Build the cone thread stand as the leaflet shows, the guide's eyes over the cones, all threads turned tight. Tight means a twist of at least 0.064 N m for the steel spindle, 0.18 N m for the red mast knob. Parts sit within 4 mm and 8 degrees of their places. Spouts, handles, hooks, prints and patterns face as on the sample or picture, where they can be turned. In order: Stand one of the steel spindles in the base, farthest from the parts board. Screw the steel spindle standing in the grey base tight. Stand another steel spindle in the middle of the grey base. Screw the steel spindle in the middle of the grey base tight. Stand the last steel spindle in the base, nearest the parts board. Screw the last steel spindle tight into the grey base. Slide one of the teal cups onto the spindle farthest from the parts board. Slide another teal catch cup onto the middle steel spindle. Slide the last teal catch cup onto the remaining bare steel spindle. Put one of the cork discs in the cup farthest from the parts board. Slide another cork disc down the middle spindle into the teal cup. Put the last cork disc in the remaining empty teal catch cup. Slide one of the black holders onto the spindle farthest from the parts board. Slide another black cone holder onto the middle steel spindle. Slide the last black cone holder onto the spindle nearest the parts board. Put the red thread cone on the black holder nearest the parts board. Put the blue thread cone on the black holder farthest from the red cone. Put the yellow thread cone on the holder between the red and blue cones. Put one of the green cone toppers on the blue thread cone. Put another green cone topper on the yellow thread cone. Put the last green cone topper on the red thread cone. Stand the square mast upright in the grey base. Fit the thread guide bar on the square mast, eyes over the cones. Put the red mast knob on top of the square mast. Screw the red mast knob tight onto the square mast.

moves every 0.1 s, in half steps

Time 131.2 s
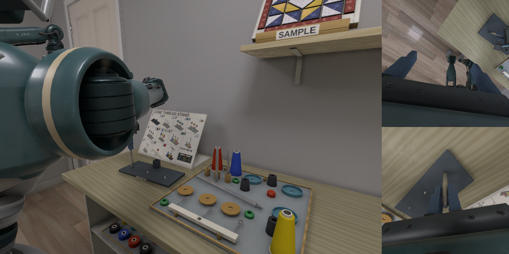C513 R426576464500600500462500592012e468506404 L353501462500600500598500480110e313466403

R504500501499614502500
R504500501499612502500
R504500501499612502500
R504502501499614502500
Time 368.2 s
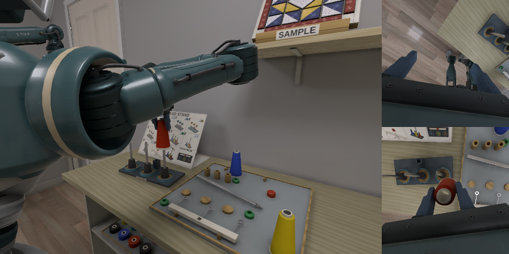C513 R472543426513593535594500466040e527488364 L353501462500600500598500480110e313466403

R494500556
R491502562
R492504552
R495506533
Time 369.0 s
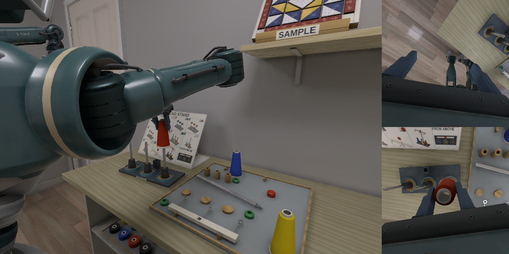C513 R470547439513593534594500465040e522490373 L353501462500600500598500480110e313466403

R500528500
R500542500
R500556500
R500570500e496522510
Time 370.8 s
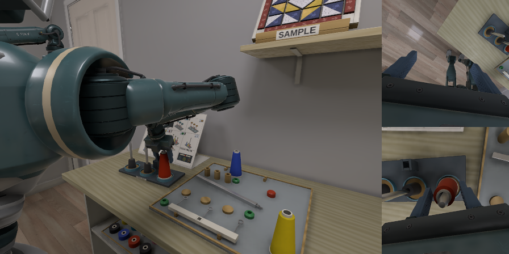C513 R470583439513593534594499465055e520506378 L353501462500600500598500480110e313466403

R500466500
R500444500e502468494
R504430498e504458490
R523420501
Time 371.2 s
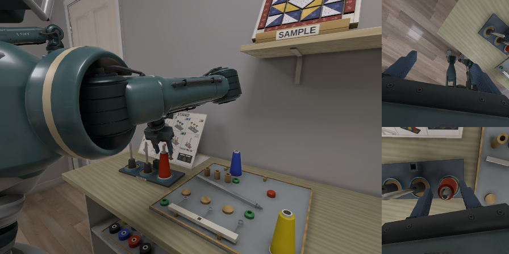C513 R471572439513593534594499465055e521500377 L353501462500600500598500480110e313466403

R546420503
R571434506500498500500
R588454508
R598474509
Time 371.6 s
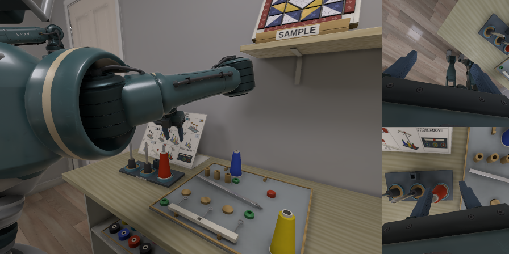C513 R484558440513593535594500466055e528496367 L353501462500600500598500480110e313466403

R603486510500498500505
R603494510e524504454
R603502510e520502459
R601508512
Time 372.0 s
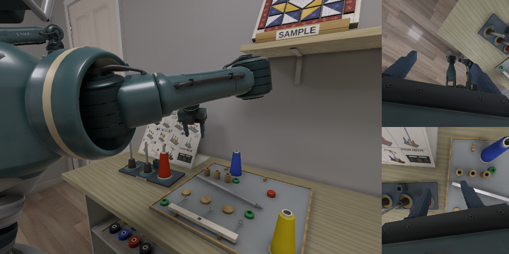C513 R507556443512593534594500467060e533497357 L353501462500600500598500480110e313466403

R601514512
R603518510503498500500
R601522509
R600528510
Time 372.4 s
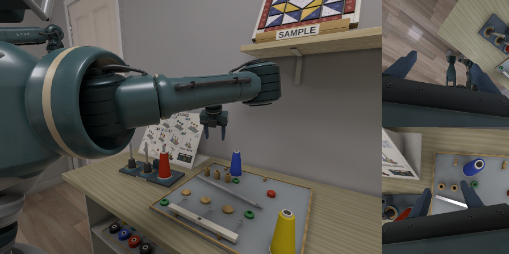C513 R529560445512593536595500468060e536501352 L353501462500600500598500480110e313466403

R594534511
R584536510
R571534506500498500500
R551528505
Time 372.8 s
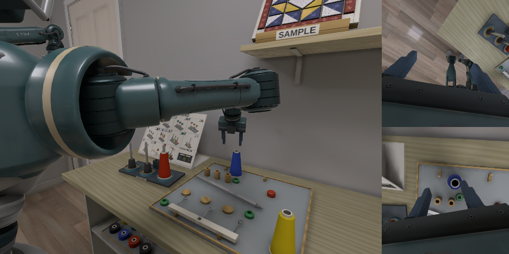C513 R547567447511593535595501468060e536505353 L353501462500600500598500480110e313466403

R531522504
R513512503501500498500
R504504501
hold
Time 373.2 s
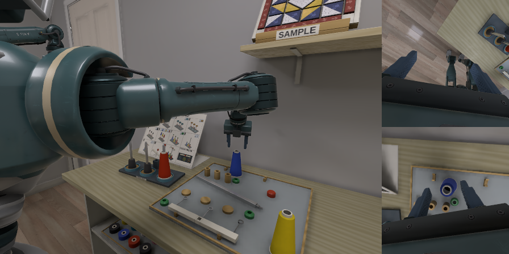C513 R551570447511593536595500469060e535506354 L353501462500600500598500480110e313466403

hold
R500514500
R500532500500500497500
R500550500e498510506
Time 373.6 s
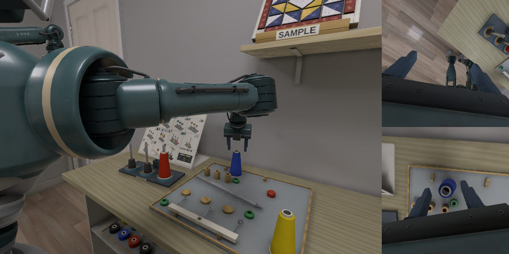C513 R552575447512593536595499469060e535507354 L353501462500600500598500480110e313466403

R500556500e496512510
R501550498
R500540500
R500524500
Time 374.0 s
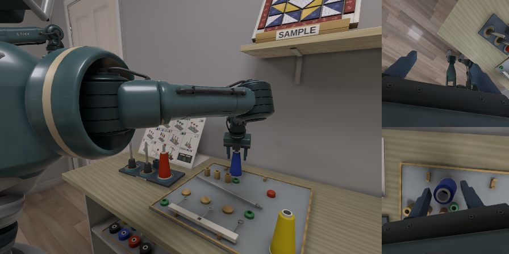C513 R552585447513593536595499469060e534510356 L353501462500600500598500480110e313466403

R500512500
R500504500
hold
R500500500500500500494
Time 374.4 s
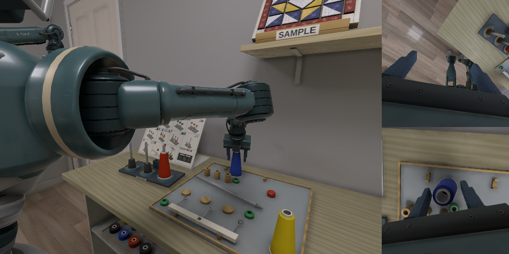C513 R552586447513593536595499469060e534511357 L353501462500600500598500480110e313466403

hold
R500500500500500500494
hold
R500500500500500500494
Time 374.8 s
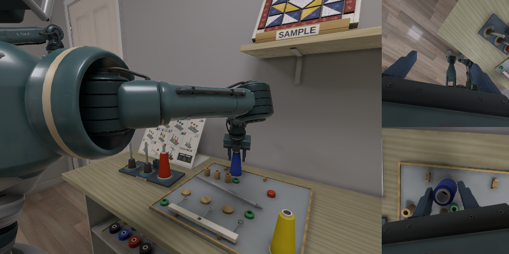C513 R552586447513593536595499469046e534511357 L353501462500600500598500480110e313466403

hold
R500500500500500500494
hold
R500500500500500500494
hold
R500500500500500500494
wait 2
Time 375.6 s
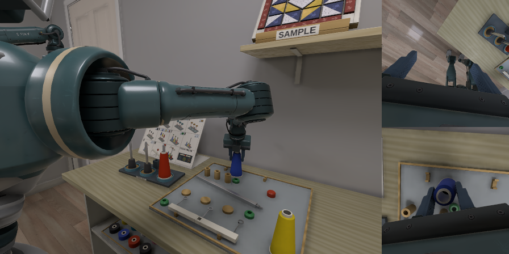C513 R552586447513593536595499469040e534511357 L353501462500600500598500480110e313466403

R498488499
R497474500
R489458501500496500500
R473446503500492500500
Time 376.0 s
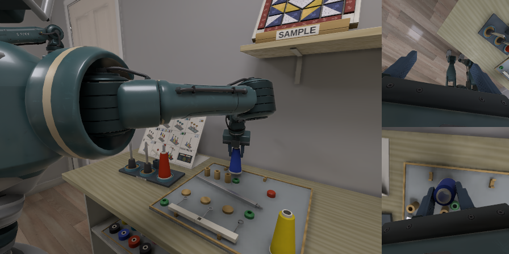C513 R550579447512593536596499471040e535509355 L353501462500600500598500480110e313466403

R449438506500488500500
R430436508500482500500
R414440510500478500500
R406444511500476500500
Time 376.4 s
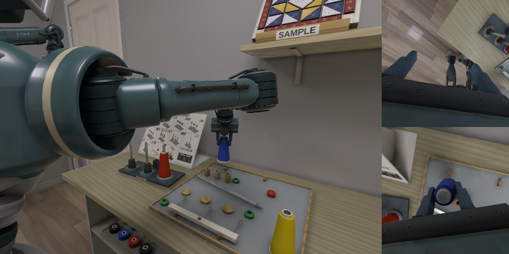C513 R534566449507593537599499484040e535505354 L353501462500600500598500480110e313466403

R402448512500476500500e492474515
R399452513499474502500
R397454511499474502500
R396458510500474500500
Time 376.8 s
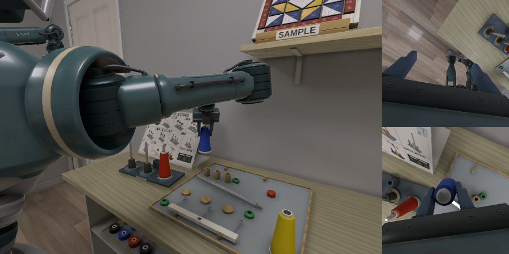C513 R512556452500593538600499503040e533500358 L353501462500600500598500480110e313466403

R394460511500474500500
R394462511500472500500
R393464513500472500500e473476540
R392466512500474500500e470474540
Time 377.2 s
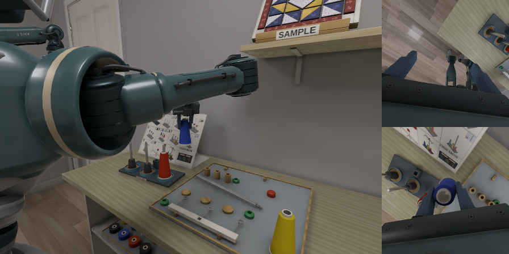C513 R489548454492593537597499523040e528496366 L353501462500600500598500480110e313466403

R392468512499474502500e466480545
R392470512499472502500e462484547
R392474512500472500500e457486550
R392476512502472501500e454486547
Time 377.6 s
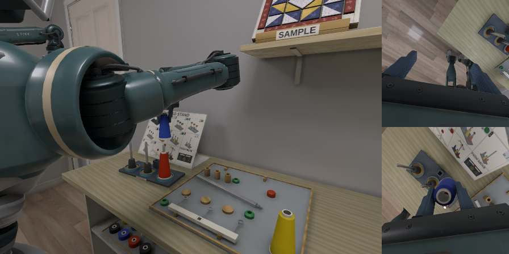C513 R465542457485593534590499543040e520492376 L353501462500600500598500480110e313466403

R390480510502472501500
R393484510500472500500
R401494510500476500500
R416504509500480503500
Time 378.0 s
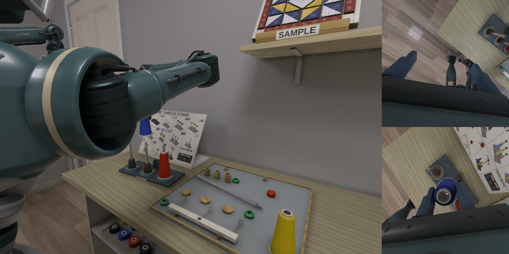C513 R443540459478593530581500559040e508490386 L353501462500600500598500480110e313466403

R442514505502486501500
R468520504500490500500
R487514502
R497504500
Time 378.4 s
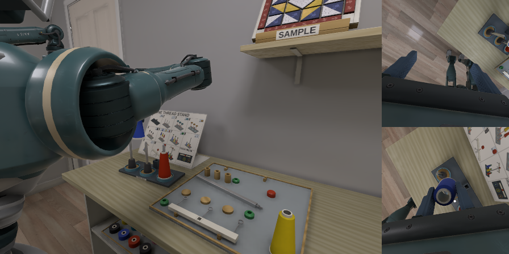C513 R437543460476593529577500564040e503492390 L353501462500600500598500480110e313466403

hold
hold
R475500510
R452502522
R445504524
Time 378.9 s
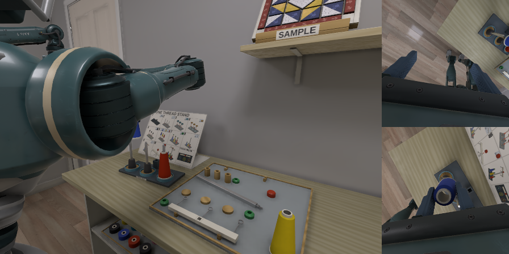C513 R430543463476593528577500564040e498492393 L353501462500600500598500480110e313466403

R453506520
R471508512
R485512505
R495514503
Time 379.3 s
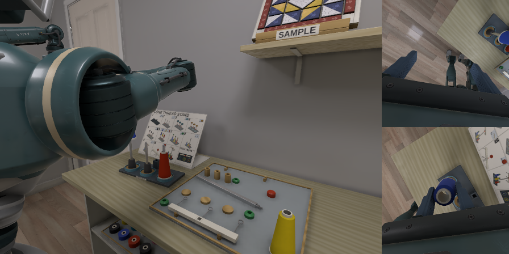C513 R425545465476593529577500564040e492493396 L353501462500600500598500480110e313466403

R499518502
R500522500
R501526498
R502540501498500499500
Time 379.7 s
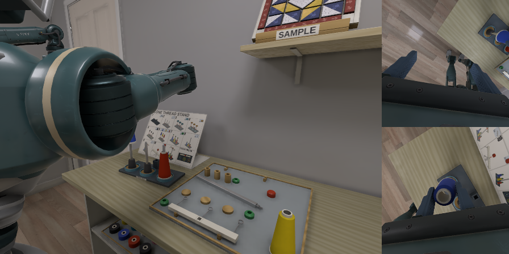C513 R425551465476593529577500564040e492495397 L353501462500600500598500480110e313466403

R502556501
R500572500
R500580500e500532503
R500584500
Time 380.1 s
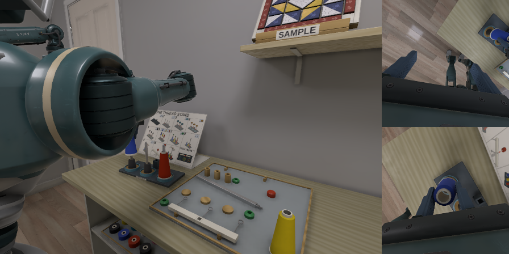C513 R425567465477593528577500564040e491502398 L353501462500600500598500480110e313466403

R499582502
R502578501
R502566501
R500540500
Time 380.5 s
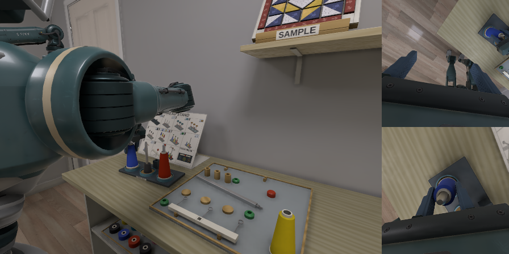C513 R425582465477593528577500564040e490510399 L353501462500600500598500480110e313466403

R498516499501502498516
hold
R500504500500500500500
hold
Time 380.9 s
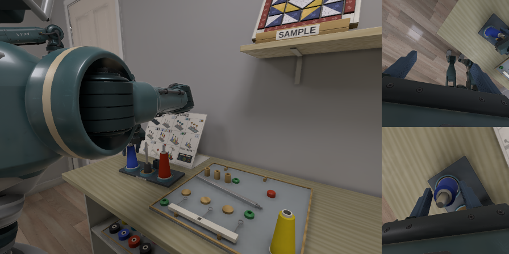C513 R425583465477593529577499564056e489511399 L353501463500600500598500480110e313466403

hold
hold
R501482498
R503464497
R508442491
